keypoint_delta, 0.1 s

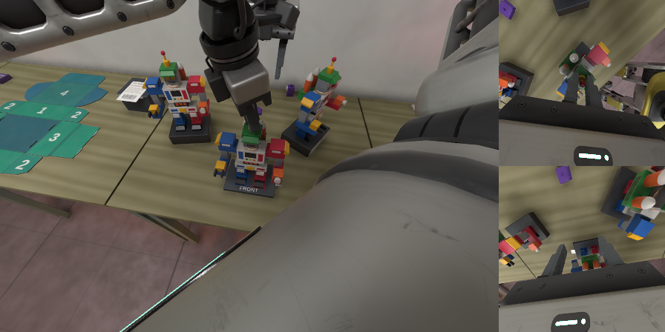R 30 211 398, 0 100 0, 99 0 -17, 60. L 5 226 247, 20 98 7, 34 0 -94, 13. Base. Head -36 57. Camera 452, 0 84 54, 100 0 0

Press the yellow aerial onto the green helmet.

R500500500500500500500500500 L500512500495500513505500487
